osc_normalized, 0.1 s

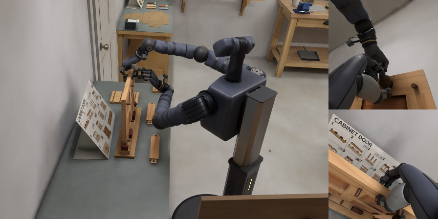R 606 193 359, 0 1 -100, 68 73 0, 18, tips 15 28 124, 24 61 125, 6 61 125, -10 43 56, -22 41 51. L 633 111 346, 70 71 8, 30 -18 -94, 19, tips 15 -23 124, 15 -71 125, 6 -43 74, -10 -40 66, -21 -39 60. Base. Camera -714 1173 1268, 59 -57 -56, -67 -74 5

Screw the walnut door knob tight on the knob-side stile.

[0.000, 0.000, 0.000, 0.000, 0.000, 0.000, 0.94, 0.000, 0.000, 0.000, 0.000, 0.000, 0.000, 0.000, 0.000, 0.000, 0.000, 0.000, 0.000, 0.000, 0.000, 0.000, 0.000, 0.000, 0.000, 0.102, 0.107, 0.011, 0.71, 0.000, 0.008, 0.000, 0.000, 0.008, 0.000, 0.000, 0.000, 0.000, 0.000, 0.000, 0.000, 0.000, 0.000, 0.000, 0.000, 0.000, 0.000]
